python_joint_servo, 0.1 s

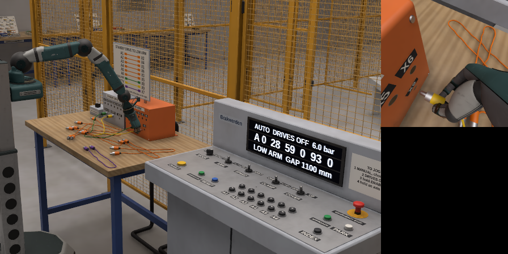R joints 21 72 77 15 82, 655 -190 916, 35 51 -79, -3 -83 -55, 6, tips 16 31 124, 16 60 125, 7 45 63. Torso joints 867. Base. Camera -905 -2778 1824, 58 76 -28, 80 -60 2
arm.servo_j([0.365, 1.249, 1.348, 0.267, 1.439])
arm.gripper.move(0.006)
arm.move_thumb(0.016, 0.031, 0.124)
arm.move_index(0.016, 0.060, 0.125)
arm.move_middle(0.007, 0.045, 0.063)
torso.move(0.867)
base.move(0.000, 0.000, 0.000)

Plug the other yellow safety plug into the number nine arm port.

arm.servo_j([0.366, 1.250, 1.346, 0.266, 1.439])
arm.gripper.move(0.000)
arm.move_thumb(0.017, 0.041, 0.121)
arm.move_index(0.018, 0.051, 0.122)
arm.move_middle(0.007, 0.046, 0.062)
